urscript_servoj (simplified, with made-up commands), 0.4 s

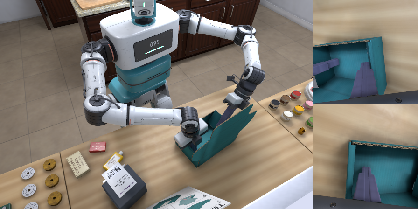R joints 91 25 -99 83 -82 71 -121, 519 -61 15, 3 22 -98, 5 97 22, 0. L joints 84 39 -85 87 -76 71 -136, 516 94 58, 0 -46 -89, 1 89 -46, 0. Torso joints 341. Base. Camera 802 -448 826, -54 37 -75, 58 82 -1
right: servoj([1.5866, 0.4439, -1.7203, 1.4495, -1.4366, 1.2363, -2.1084])
right: rq_move(255)
left: servoj([1.4690, 0.6840, -1.4822, 1.5234, -1.3194, 1.2412, -2.3702])
left: rq_move(255)
set_torso([0.341])
set_base([0.000, 0.000, 0.0000])

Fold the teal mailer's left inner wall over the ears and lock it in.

right: servoj([1.5704, 0.4307, -1.7308, 1.4291, -1.4374, 1.2359, -2.1177])
left: servoj([1.5945, 0.4972, -1.6557, 1.4493, -1.4670, 1.4119, -2.2103])
set_base([0.000, 0.000, -0.0002])
